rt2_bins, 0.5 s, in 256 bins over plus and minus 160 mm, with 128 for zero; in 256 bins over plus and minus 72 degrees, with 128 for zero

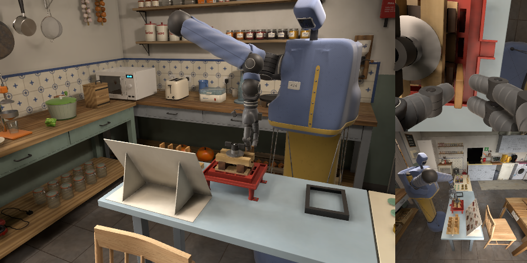R 536 -112 1023, -1 1 -100, -98 -18 1, 16, tips 0 -20 176, 15 19 178, -15 19 178. Base. Camera 1665 417 1520, -76 -55 -33, -58 81 -3

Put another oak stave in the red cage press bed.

0 129 125 166 127 128 120 226 128 128 128 128 128 128 128 128 128 128 128 128
